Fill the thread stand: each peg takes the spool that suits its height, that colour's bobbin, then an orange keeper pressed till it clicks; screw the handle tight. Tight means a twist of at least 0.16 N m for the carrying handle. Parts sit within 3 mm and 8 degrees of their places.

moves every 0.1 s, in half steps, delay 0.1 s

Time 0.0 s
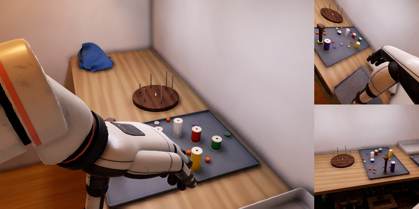C532 R495588319500600500573500569136t521485675i530648677m506649678r482650673l460647646e380493322

hold
B503503500
B511511500
B522522500
B531532500
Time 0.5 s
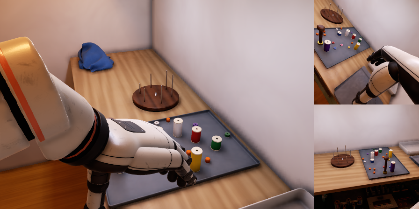C532 R495588323500600501573499569136t521484675i530648677m506649678r482650673l460647646e381493324

B537538500
R500500504 B539539500
B539539500
B534535500
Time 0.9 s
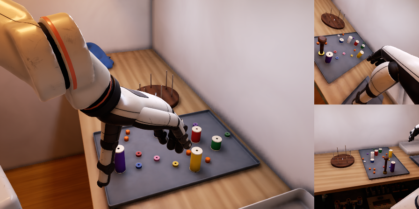C532 R496588347500600500573500569136t521484675i530648677m506649678r482650673l460647646e381493346

B526527499
B517517499
hold
hold
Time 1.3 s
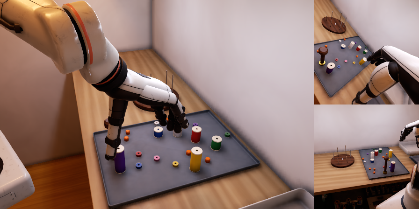C532 R496588361500600499573500569136t521484675i530648677m506649678r482650673l460647646e381493363

hold
hold
hold
hold
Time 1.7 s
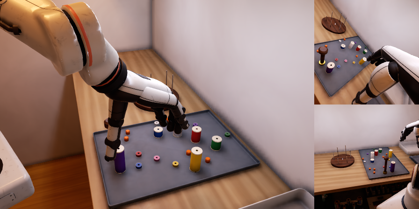C532 R496588360500600500573500569136t521484675i530648677m506649678r482650673l460647646e381493363

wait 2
Ri501500500r500497501
Ri502500500m501500500r500465500l501486506
Ri503500500m502500500r501423476l505444506
Rm503500500r503417439l510413476
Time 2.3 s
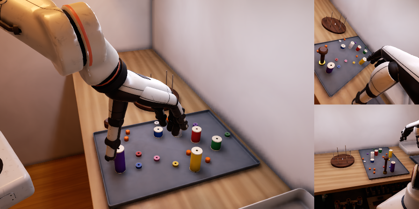C532 R496588360500600500573500569136t521485675i531648677m506649678r482628674l461638650e381493363

Rr504447424l508427440
Ri501500500r502483447l505465437
Rr501498479l501496462
Rr500501496l501501491
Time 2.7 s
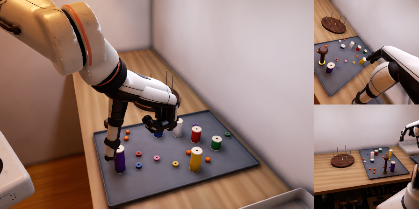C532 R496588360501600500573500568136t521484675i533648677m509649678r486557597l469554592e381493363

Rt500503501i500494501m500497500r500500498l501501495
R499500497t500509501i500488501m500491500
R498502492t500511501i500486500m500488500
R498502487t500511500i500489500m500488500
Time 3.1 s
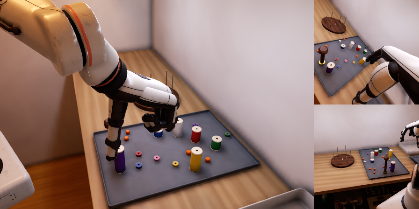C532 R496589360500600500573500569129t521491677i533639678m509643678r486557594l470555585e381493363

R499502486t500511500i500489500m500488500
R499502486t500513500i500487500m500488500
R496504486500502500500t500514500i500488500m500488500
R496504486t500512500i500488500m500488500
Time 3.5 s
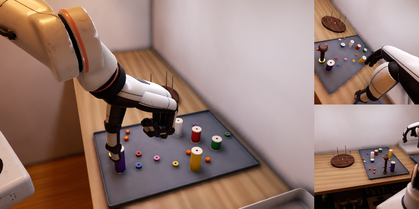C532 R496589357501600500573499568098t522505677i533623678m509628678r486557594l470555585e382493363

R497502485t500511500i500488500m500488500
R497502485t500511500i500488500m500488500
R496504486t500510500i500488500m500488500
R496504486500502500500t500510500i500489500m500488500
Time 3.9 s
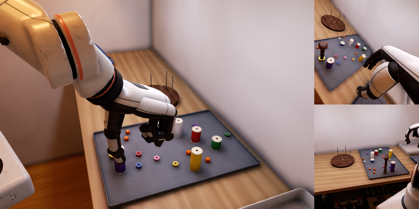C532 R495590353501600500573499568069t522520677i533608678m509613678r486557594l470555585e383494362

R499502486t500509500i500495500m500488500
R497502485t500509500i500496500m500495500
R497504485499502502500t500498500i500499500m501500500
R496504486t500507499i500493499m500496499r500501498l500500499
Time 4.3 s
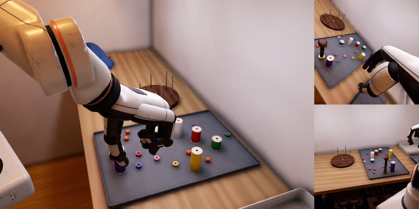C532 R495591350501600501574499567048t522531677i533600678m509601678r486557594l470555585e384494362

R496502486t500501500i500499500m500497500r500501500l501500500
R496502486t500505500l500500501
R496504486500502500500t500505500i500499500m500498500r500500501l501500500
R496504486t501517496i499493498m500492497r500500496l500500497
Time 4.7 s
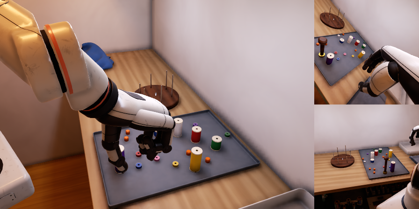C532 R494592347500600500575500567044t522533676i533598678m509598678r486557594l470555585e384494361

R496504486t500503500i500499500m500499500r500499500l500500499
R496502486t500496501i500504501m500503501r500500501l500500501
R495502485498502499500
R495502485
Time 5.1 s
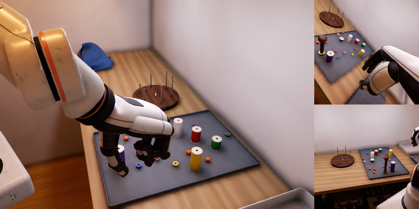C532 R493593344500600500575500566039t522537676i533597678m509597678r486557593l470555584e385494361

R496502486
R497504485
R496504486
R495504485499502502500
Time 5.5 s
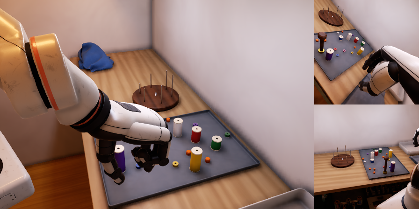C532 R493594340501600500576500565042t522535677i533599678m509599678r486557594l470555585e385494360

R495502485
R496502486
R495502488
R495504488
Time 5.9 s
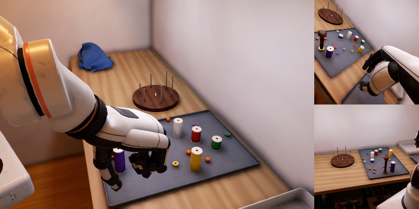C532 R492594337500600500576500565042t522535677i533599678m509599678r486557594l470555585e386494360

R495502488500502500500
R497502494
R498500496
hold
